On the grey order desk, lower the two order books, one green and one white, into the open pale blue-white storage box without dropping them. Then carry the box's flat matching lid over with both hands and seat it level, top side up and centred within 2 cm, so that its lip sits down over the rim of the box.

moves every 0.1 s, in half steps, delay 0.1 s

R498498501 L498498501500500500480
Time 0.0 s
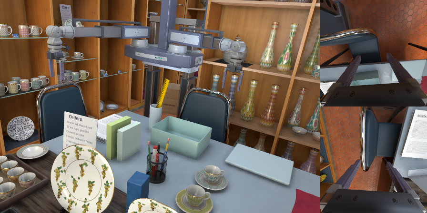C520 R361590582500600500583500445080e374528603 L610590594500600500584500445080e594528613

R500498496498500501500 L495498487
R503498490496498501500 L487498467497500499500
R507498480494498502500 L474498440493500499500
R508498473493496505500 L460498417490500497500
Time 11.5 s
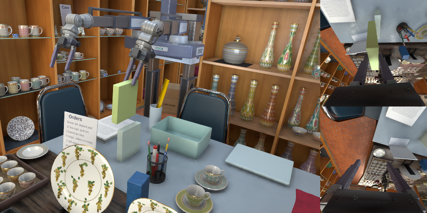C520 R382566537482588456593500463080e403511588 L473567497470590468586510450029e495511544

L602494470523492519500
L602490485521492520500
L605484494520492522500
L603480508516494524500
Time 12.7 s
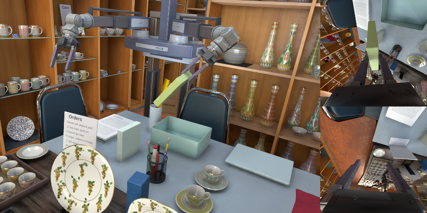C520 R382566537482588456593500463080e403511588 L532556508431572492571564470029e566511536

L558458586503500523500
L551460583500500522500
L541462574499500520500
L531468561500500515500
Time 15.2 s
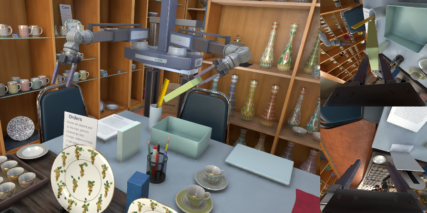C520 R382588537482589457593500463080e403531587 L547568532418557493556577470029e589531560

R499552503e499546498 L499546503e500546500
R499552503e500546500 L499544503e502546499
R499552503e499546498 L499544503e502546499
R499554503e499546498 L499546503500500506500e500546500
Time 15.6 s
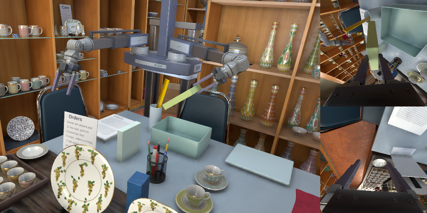C520 R382598537482588457593500463080e403541588 L547578532418557493556577470029e589541560

R499554503e499546498 L499546503e500546500
R498554501e499546498 L499548503e500546500
R500552500e499546498 L499546503e501546502
R501552502e499546498 L499546503e501546502
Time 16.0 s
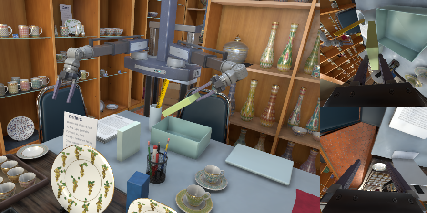C520 R382608537482589457593500463080e402551587 L547588532418557494556577471029e589551559

R499554503e498546501 L499546503e501546502
R499552503e498546501 L501544502e503546501
R499554503e497546499 L501546502e501546502
R499552503e500546500 L499546503e501546502
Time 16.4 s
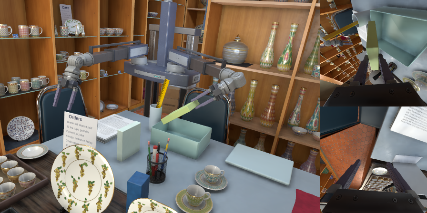C520 R382618537482589457593500463080e402561587 L547598532418557493556578470029e589561559

R499552503e497546499 L499546503e499546503
R499552503e498546501 L498546501e501546502
R499552503e497546499 L498546501e500546500
R498552501e499546498 L499546503e501546502
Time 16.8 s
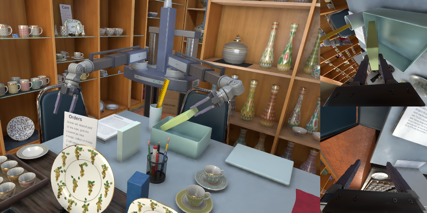C520 R382628537482588457593500463080e403571588 L547608532418557493556578470029e589571559

R498552501e499546498 L499544503e501546502
R501552502e499546498 L499544503e503546501
R501548502e501546502 L499540503e503546501
R499540503e501546508 L499534503e505546502
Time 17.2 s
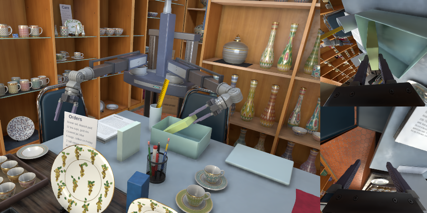C520 R382637537482588457593500463080e403581588 L547617532418556493556578470029e589581559

R499530503e500536506 L501526502e505536502
R499518503e499522503 L501516502e503522501
R500508500e499510498 L499504503e501510502
hold
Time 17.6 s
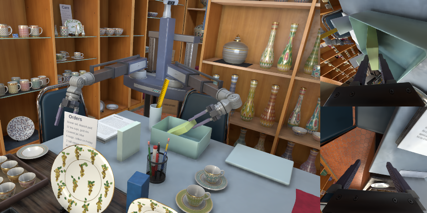C520 R382644537482588455593500463080e403589589 L547624532417555493554579470029e589589559

hold
R499496503
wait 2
L493494505
L488494507
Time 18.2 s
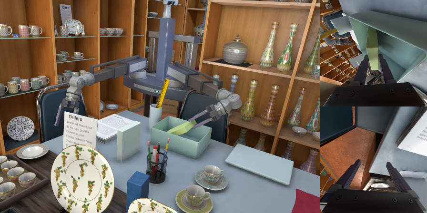C520 R382644537482588456593500463080e403589588 L547624532417555493554579470029e589589559

L481494512
L477494513
L479494513
L485496510500500500540
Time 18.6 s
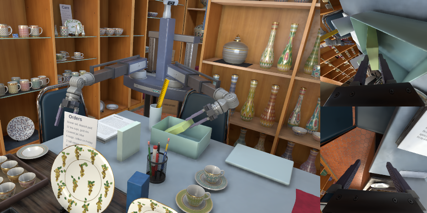C520 R382644537482588456593500463080e403589588 L544624534417555493554579470029e586589561

L494496507500500500540
L497496503500500500540
L500496500500500500540
L498496501500500500539
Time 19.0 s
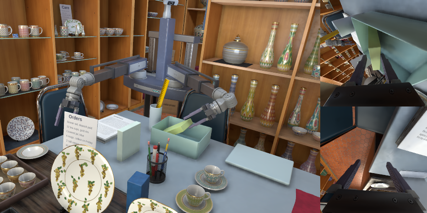C520 R382644537482588456593500463080e403589588 L542624535417555493554579470046e585589563

hold
L499496503
hold
hold
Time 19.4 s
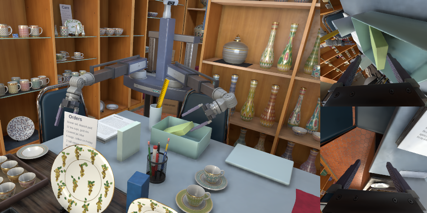C520 R382644537482588456593500463080e403589588 L542624535417555493554579470080e585589562

hold
L499498503
L495508504500504494500
L491518506502508488500
L493520505503512486500
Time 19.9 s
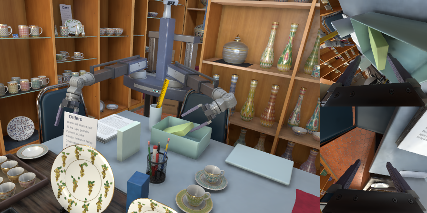C520 R382644537482588456593500463080e403589588 L542625535418557495556577470080e584589562

L498520501503512486500
L500520500505512485500
L501520502505512485500
L501522502505512485500
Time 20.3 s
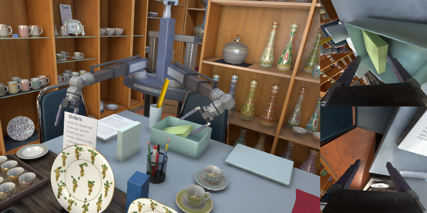C520 R382644537482588456593500463080e403589588 L541630535424565503560573467080e581589558

L499522503504512483500
L498524501505512481500
L498526501504512479500
L496526501502512478500
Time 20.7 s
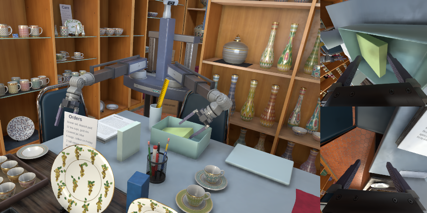C520 R382644537482588456593500463080e403589588 L541636535433574512566566464080e576589553

L497526503501510476500
L499524503504510477500
L503520501506510478500
L504516499507510480500
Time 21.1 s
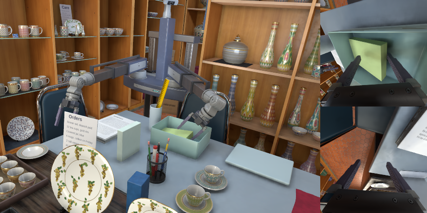C520 R382644537482588456593500463080e403589588 L541641535447583518573555460080e569589549

L504512499507510484500
L509506496504506488500
L513504495
L509500496
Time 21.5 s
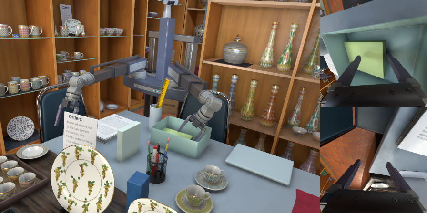C520 R382644537482588456593500463080e403589588 L543644535457587524576549458080e564589545

hold
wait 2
R498494501 L501496502
R498486501e498490501 L500488500e500490500
R499474503e498476501 L498474501e498476501
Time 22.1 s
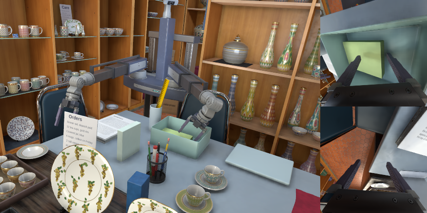C520 R382644537482588456593500463080e403589588 L544644534458587524577548458080e565589544

R501460502e498464501 L499460503e498464501
R501448502e501456504 L499448503e502456499
R500438500e503452507 L501440502e505452496
R499438503e501454508 L500438500499500498500e507454495
